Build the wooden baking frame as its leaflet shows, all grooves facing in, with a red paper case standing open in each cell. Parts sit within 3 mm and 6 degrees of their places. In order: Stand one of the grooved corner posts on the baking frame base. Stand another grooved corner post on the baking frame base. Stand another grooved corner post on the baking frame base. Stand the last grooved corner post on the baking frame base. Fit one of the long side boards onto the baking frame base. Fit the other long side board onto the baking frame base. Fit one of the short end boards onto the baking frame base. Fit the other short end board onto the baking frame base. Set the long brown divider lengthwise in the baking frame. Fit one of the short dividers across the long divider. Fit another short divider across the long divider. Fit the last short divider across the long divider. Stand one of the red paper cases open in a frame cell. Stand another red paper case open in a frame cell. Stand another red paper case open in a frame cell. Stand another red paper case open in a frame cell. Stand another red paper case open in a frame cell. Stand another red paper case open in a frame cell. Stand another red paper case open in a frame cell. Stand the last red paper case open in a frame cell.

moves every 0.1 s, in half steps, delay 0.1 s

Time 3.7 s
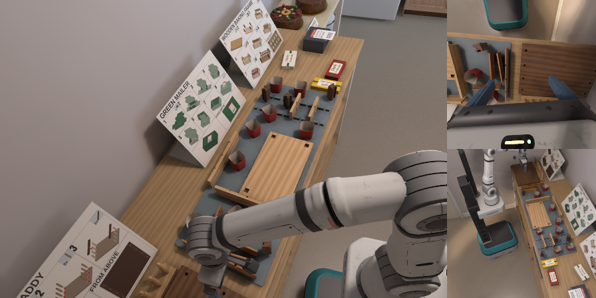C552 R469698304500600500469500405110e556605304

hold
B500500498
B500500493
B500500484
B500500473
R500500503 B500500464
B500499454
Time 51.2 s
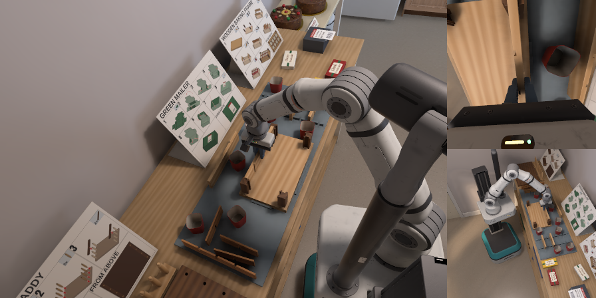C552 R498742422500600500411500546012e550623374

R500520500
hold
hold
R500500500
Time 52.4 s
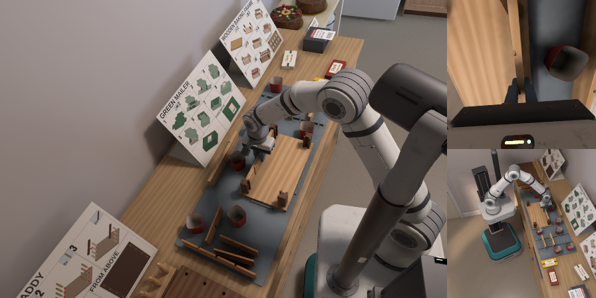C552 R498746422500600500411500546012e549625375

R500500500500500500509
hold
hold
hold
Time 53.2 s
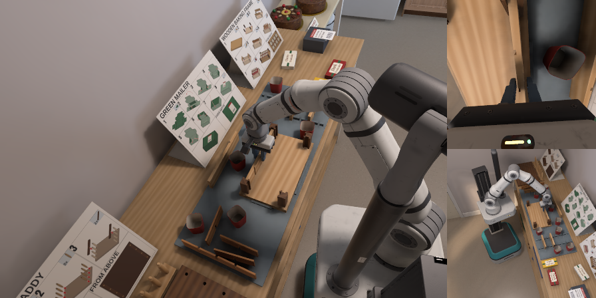C552 R498743422500600500411500546021e550623374

R480446501
R455468503500498500504
R422494504
R397516506
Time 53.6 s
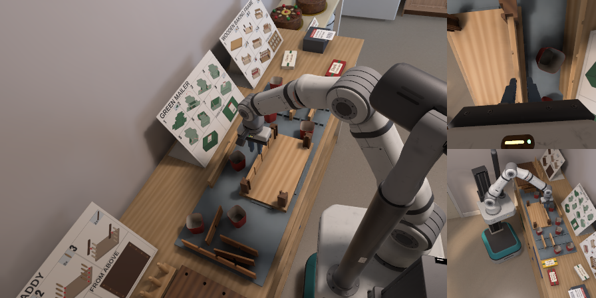C552 R493732422500600500411500546021e551621371

R386528507
R386530507502498501500
R403526506
R428520504
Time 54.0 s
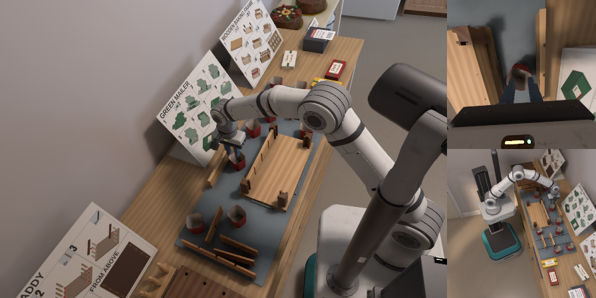C552 R470737424500600500411500545025e536633375

R458512503
R483504501
hold
hold
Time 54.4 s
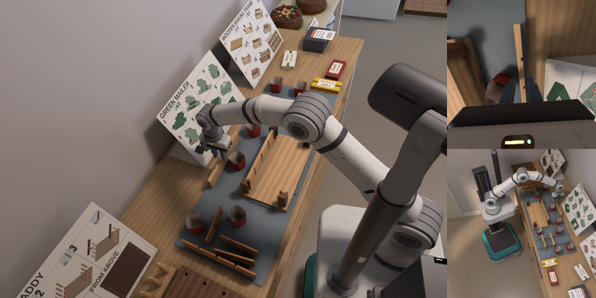C552 R459740424500600500411500545025e529641377

R500502500
R500516500
R502530501
R500536503
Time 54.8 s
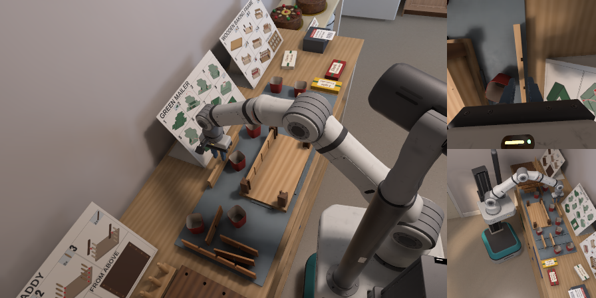C552 R459741424499600500411499545025e529641377

R500536500
R500536500
R500532500
R500518500
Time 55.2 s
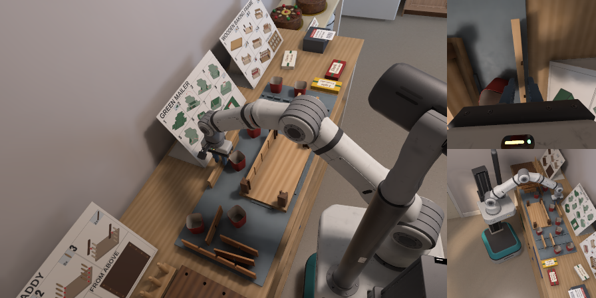C552 R459749424499600500411499545025e527644379

hold
hold
R500500500500500500475
hold
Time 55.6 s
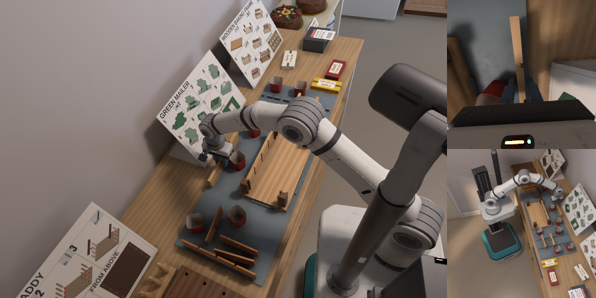C552 R459751424499600500411499545025e527645379

hold
hold
hold
hold
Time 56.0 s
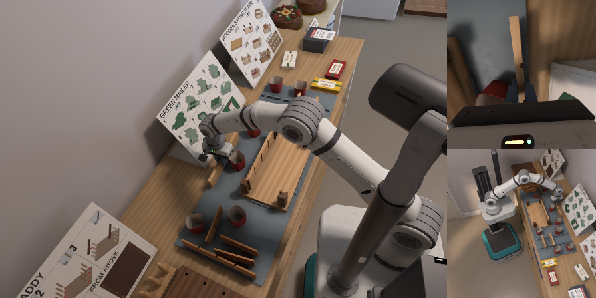C552 R459751424499600500411499545012e527645379

hold
hold
R500478500
R500452500
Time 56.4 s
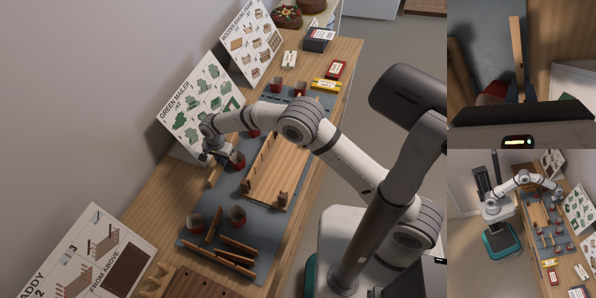C552 R459751424499600500411499545012e527645379

R500428500
R501414498
R501412498
R504420498
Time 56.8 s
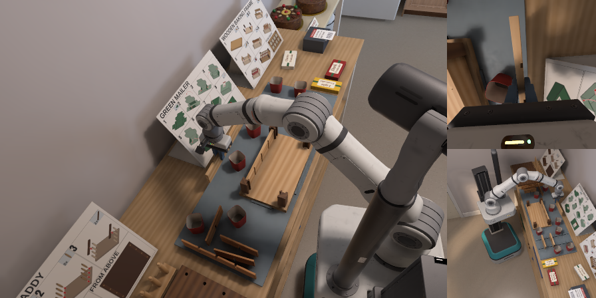C552 R459738424499600500411499545012e530640377

R521442494
R543460487
R573478476
R597488467
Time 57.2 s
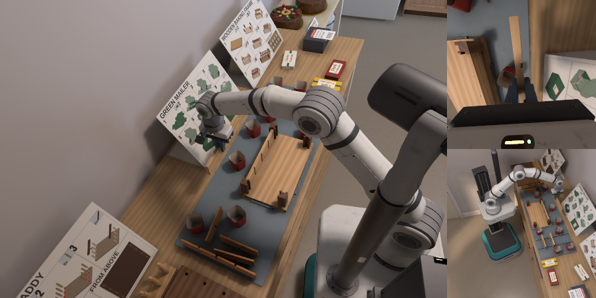C552 R464724423499600500411499545012e536632373

R609496462
R612502462498502499500
R612504462
R612504462
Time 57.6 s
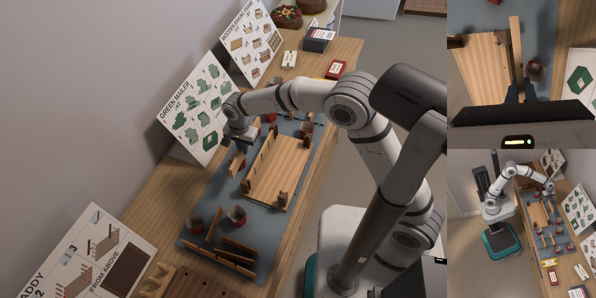C552 R486723415499600500411499545012e552619366

R613502461
R612502462
R607504465501502498500
R596504469
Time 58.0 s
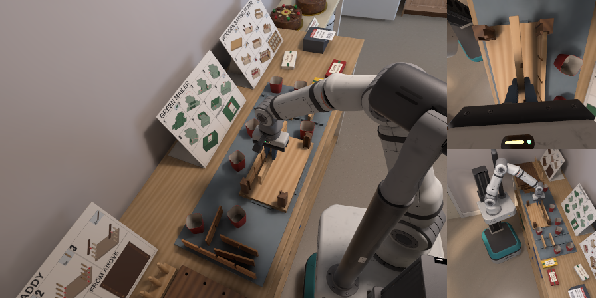C552 R511724407499600500411499546012e567610357

R568506477
R542508486
R517506496
R504502498
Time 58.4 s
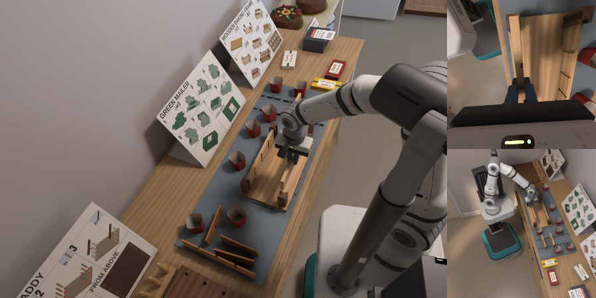C552 R527726402499600501411499546012e576606351

R500500500
hold
R500500500
R500508500
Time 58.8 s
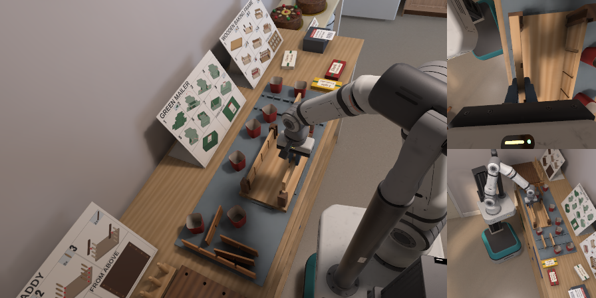C552 R527726402499600501411499546012e576606351

R500516500
R500518500
R500514500
R500510500
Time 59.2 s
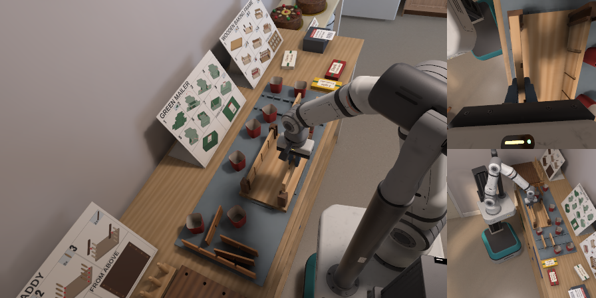C552 R527729402500600500411499546012e575607353

R500508500
R500506500
hold
hold
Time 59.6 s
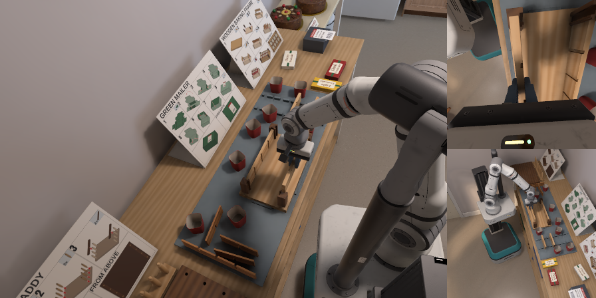C552 R527731402499600501411499546012e574607354

R500498500
R500500500
R500516500
R500532500
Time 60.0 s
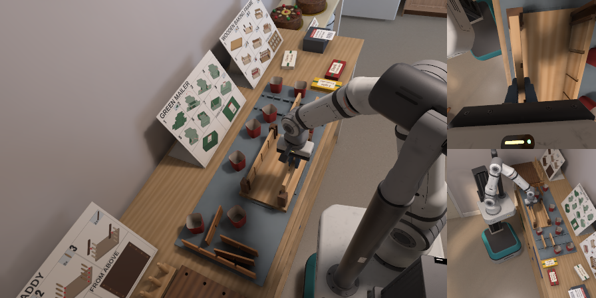C552 R527731402499600501411499546012e574607354

R500540500
R500540500
R500540500
R500538500
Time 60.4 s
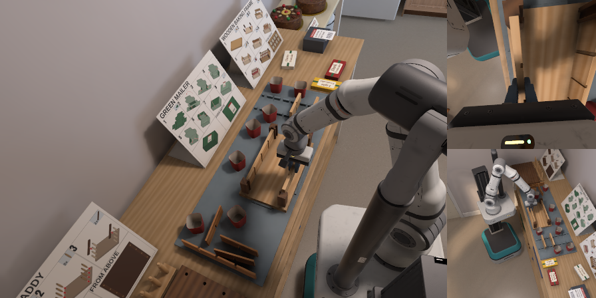C552 R527739402500600500411499546012e569609359

R500528500
R500518500
R500508500
hold
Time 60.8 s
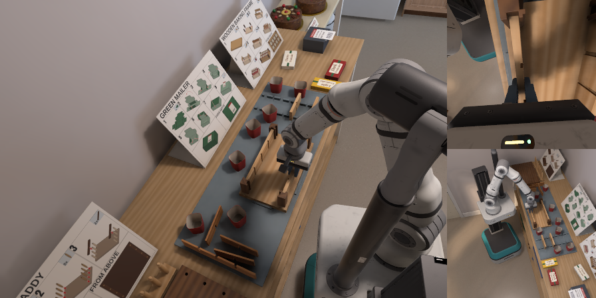C552 R527746402499600501411499546012e566612363

hold
R500500500
hold
hold
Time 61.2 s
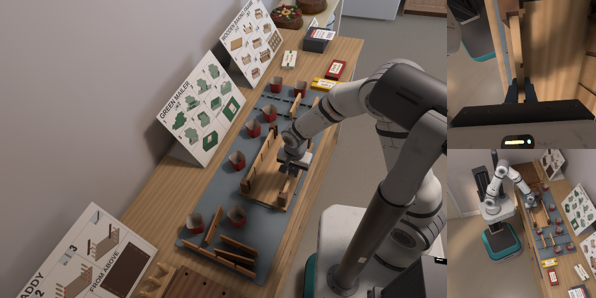C552 R527746402500600501411499546012e566612363

hold
R500500500500500500510
R500500500500500500509
hold
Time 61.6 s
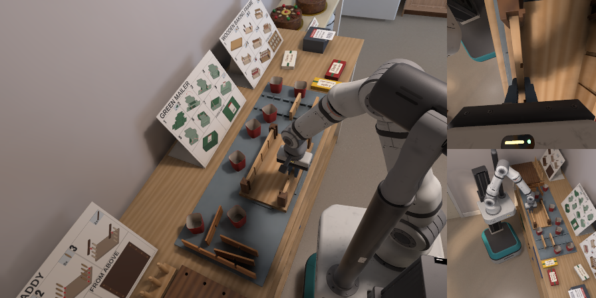C552 R527746402500600501411499546012e566612363

hold
R500492500
R500472500
R502452501
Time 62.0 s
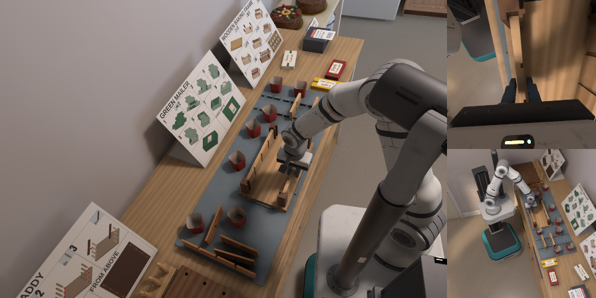C552 R527746402500600500411499546021e566611362

R502440501
R501442514
R500458543
R500478574500500500504
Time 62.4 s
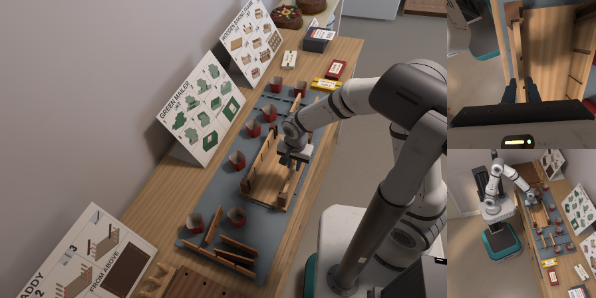C552 R527734403499600501411499546021e572608356

R500494601
R504502617
R510508623
R519512622
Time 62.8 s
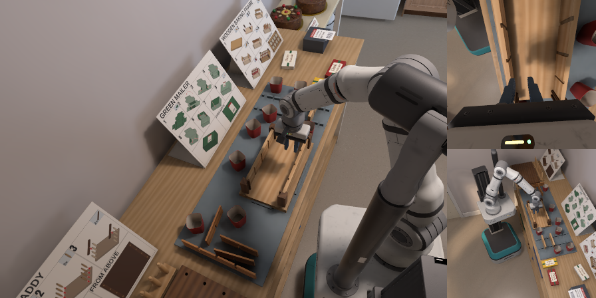C552 R528731424499600500411499546025e570612366

R530514618
R540512616
R552512611
R562512606
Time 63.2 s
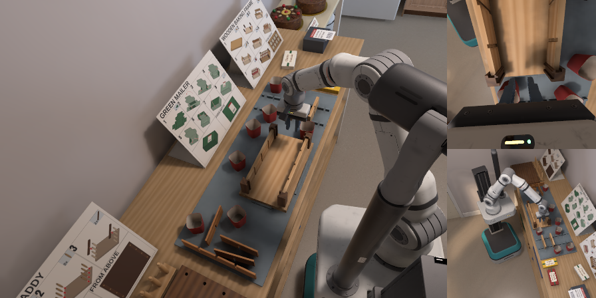C552 R533734450499600500411499546025e569620383

R572512600
R576512592
R578512584
R572510570
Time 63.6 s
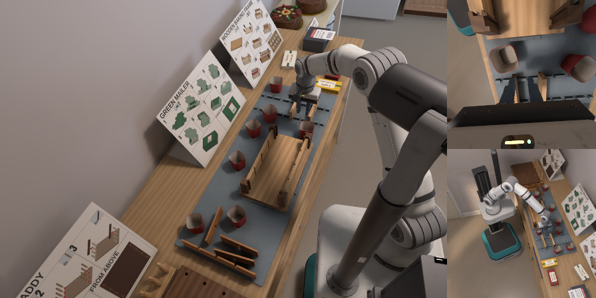C552 R548737472499600500411499546025e574629396

R553510549
R529510528
R511506512
hold
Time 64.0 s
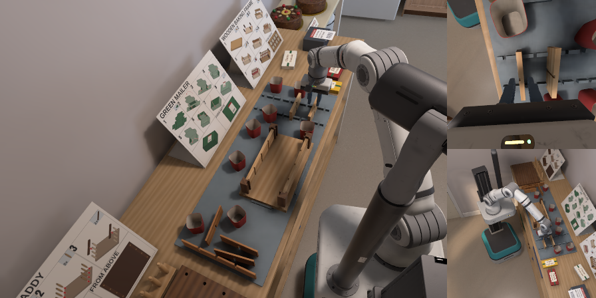C552 R560739483499600500411499546025e579634404

R501498498500500500500
hold
hold
R500516500
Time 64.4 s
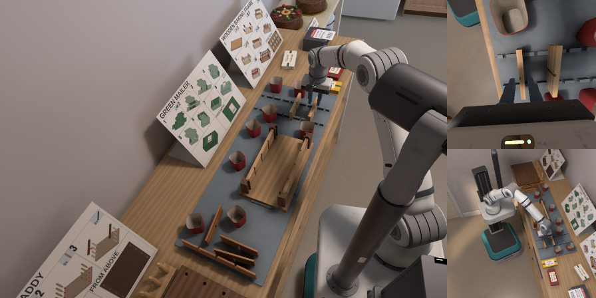C552 R560739484499600500411499546025e579635404

R500530500
R500538500
R500538500
R500536500
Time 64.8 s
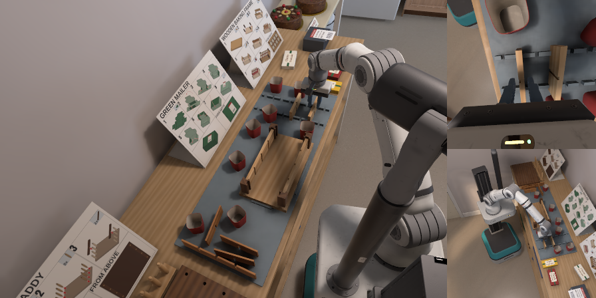C552 R560745484499600500411499546025e578637406

R500532500
R500518500
hold
hold
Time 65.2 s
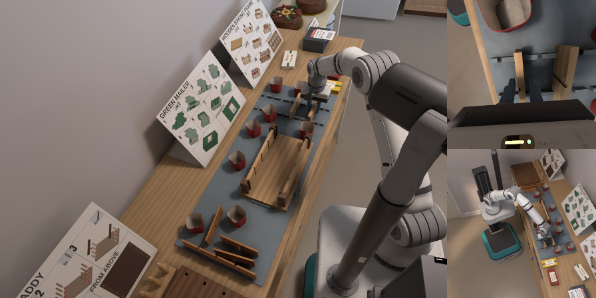C552 R560751484499600500411499546025e578640408

R500500500500500500475
R500500500
hold
hold
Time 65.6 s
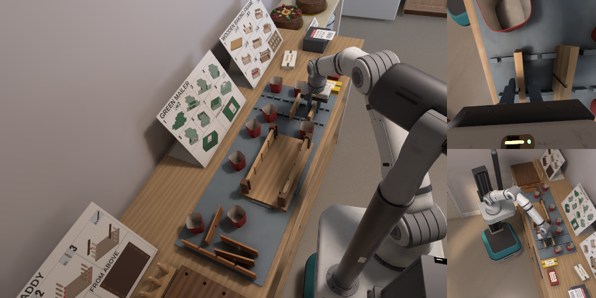C552 R560751484499600500411499546020e578640408

hold
hold
hold
hold
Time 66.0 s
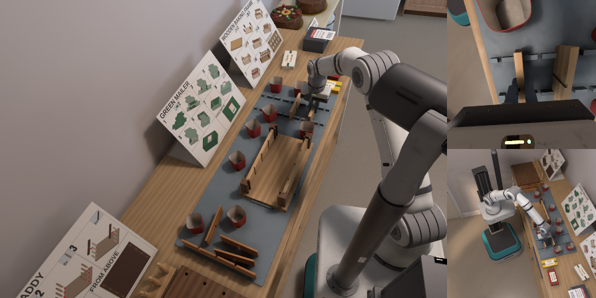C552 R560751484499600500411499546012e578640408

R500478500
R498452499
R498428499
R500420497
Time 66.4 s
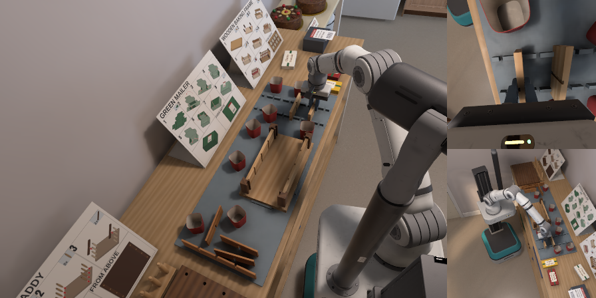C552 R560746484499600501411499546012e578637406

R497430495500506500500
R489448485500518500500
R474462469498538499500
R458470451498560499500
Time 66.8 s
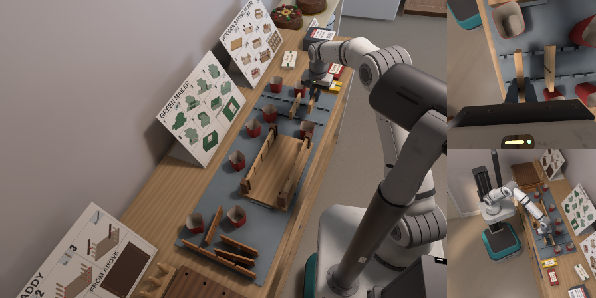C552 R559732482499600501414499552012e579631401

R449476437500576500500
R444482430500582500500
R442486429499586502500
R441488431499588502500
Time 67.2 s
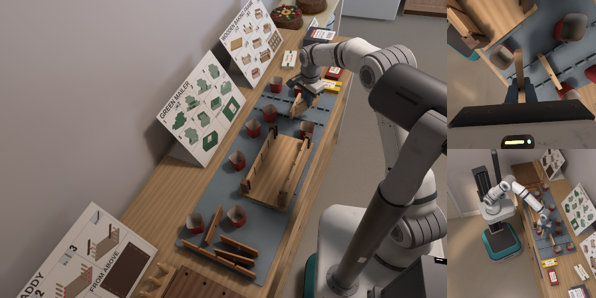C552 R549726469500600501452499588012e575624391

R442488429499588502500
R444488430500586500500
R450492438500576500500
R460496452497560500500
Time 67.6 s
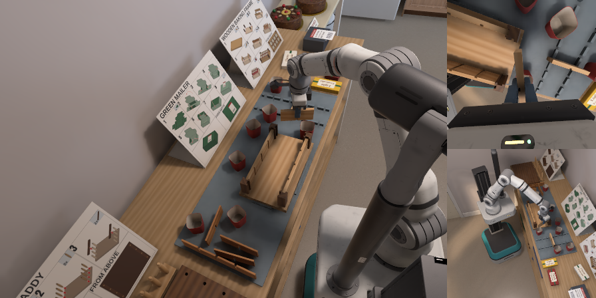C552 R536724454500600501515499599012e571618381

R476508469497538500500
R489518485500520500500
R497514495
hold
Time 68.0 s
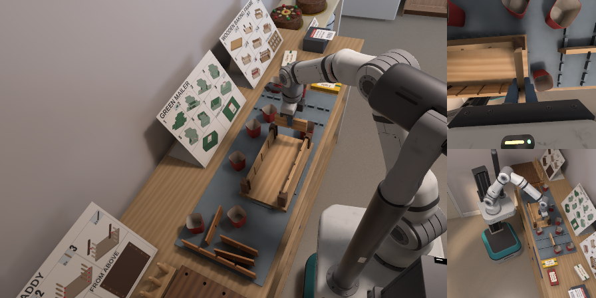C552 R530726447500600500546500589012e569617378

hold
R500510500
R500518500
R500518500
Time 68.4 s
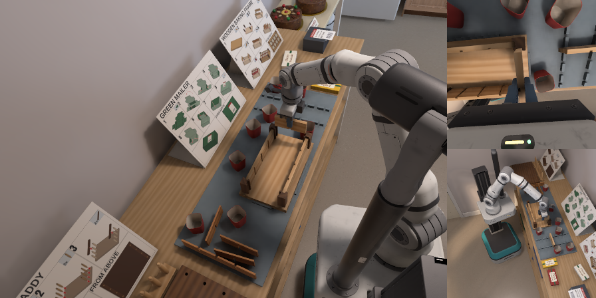C552 R530727446500600500546500589012e569617378

R500512500
R500510500
R500510500
hold
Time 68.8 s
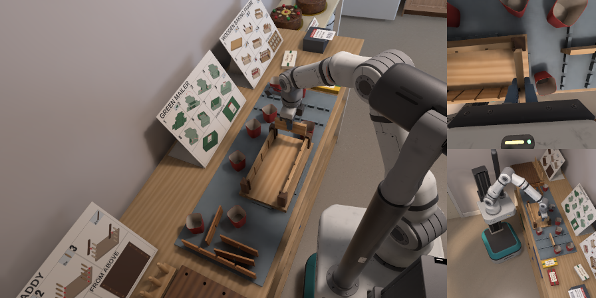C552 R530730447500600500546500589012e568618380

hold
hold
R500516500
R500534500
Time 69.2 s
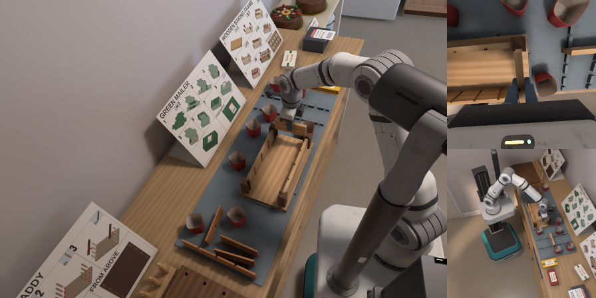C552 R530731446500600500546500589012e568619380

R500542500
R500542500
R500540500
R500538500
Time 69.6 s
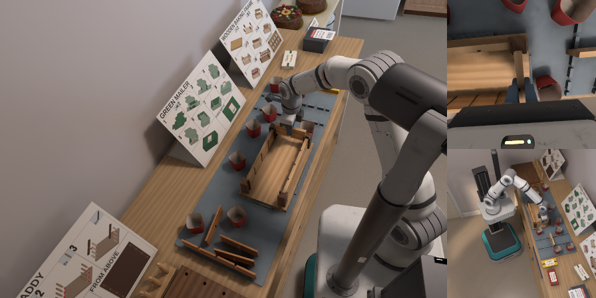C552 R530739447500600500546500589012e566621384

R500530500
R500520500
R500508500
hold
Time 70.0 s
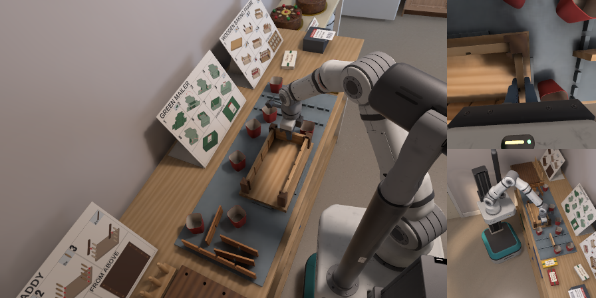C552 R530746447500600500546500589012e564624387

hold
R500500500
hold
hold
